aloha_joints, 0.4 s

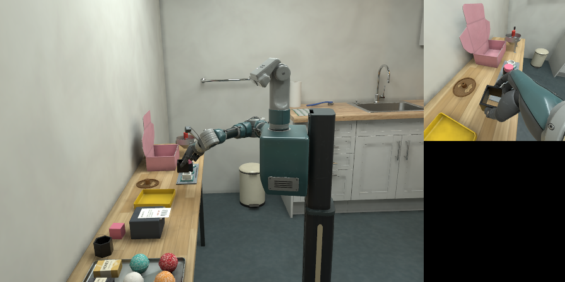R joints 69 72 -73 131 31 -95 144, 522 -291 955, 61 15 -78, 25 -97 0, 32, tips 14 14 124, 15 79 125, 6 45 63, -10 43 56, -22 42 51. Torso joints 629. Base. Camera 8 1229 1501, 22 -94 -27, -97 -22 -4
[1.207, 1.249, -1.281, 2.289, 0.540, -1.651, 2.521, 0.34, 0.014, 0.014, 0.124, 0.015, 0.079, 0.125, 0.006, 0.045, 0.063, -0.010, 0.043, 0.056, -0.022, 0.042, 0.051, 0.629, 0.000, 0.000, 0.000]

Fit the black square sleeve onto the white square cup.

[1.121, 1.412, -1.276, 2.168, 0.512, -1.399, 2.475, 0.18, 0.015, 0.033, 0.121, 0.017, 0.061, 0.123, 0.006, 0.045, 0.063, -0.010, 0.043, 0.056, -0.022, 0.042, 0.051, 0.629, 0.000, 0.000, 0.000]
